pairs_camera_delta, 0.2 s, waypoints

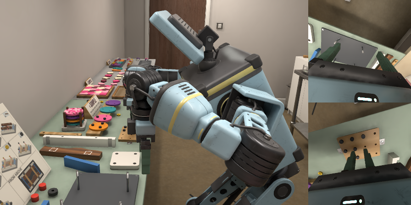R -99 86 1400, -2 95 32, -5 32 -95, 25. L -27 152 809, -1 95 31, 10 31 -94, 110. Base. Camera 604, 2 -95 -32

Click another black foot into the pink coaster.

R: position x=+27 y=+29 z=-10 rotation rx=-0.3 ry=+0.1 rz=-0.4 | L: position x=+0 y=+0 z=+0 | base forward=+0 left=+0 turn_left=+0.0
